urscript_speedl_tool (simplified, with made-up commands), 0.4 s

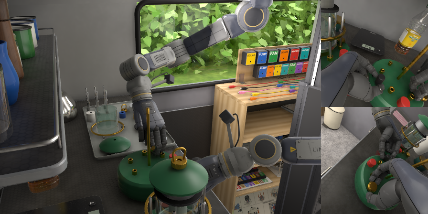R -18 432 708, -1 100 1, 40 1 -92, 25, tips 16 27 124, 23 67 125, 6 67 125, -10 41 61, -22 40 55. L 21 439 585, -59 55 59, 71 1 70, 9, tips 20 -29 124, 18 -61 124, 6 -44 73, -10 -40 64, -21 -39 58. Base. Camera 503, 0 40 92, 100 0 0

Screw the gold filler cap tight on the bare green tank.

right: speedl(in_tool([0.001, 0.000, 0.001, 0.00, 0.00, 0.06]), a=5)
right: rq_move(240)
right: set_thumb([-0.001, 0.022, -0.005])
right: set_index([0.000, -0.013, -0.003])
right: set_middle([0.001, -0.008, -0.002])
right: set_ring([0.000, -0.002, 0.006])
right: set_little([0.002, -0.002, 0.007])
left: speedl(in_tool([0.000, 0.000, 0.000, 0.00, 0.00, 0.00]), a=5)
left: rq_move(219)
left: set_thumb([0.000, 0.000, 0.000])
left: set_index([0.000, 0.000, 0.000])
left: set_middle([0.000, 0.000, 0.000])
left: set_ring([0.000, 0.000, 0.000])
left: set_little([0.000, 0.000, 0.000])
set_base([0.000, 0.000, 0.000])
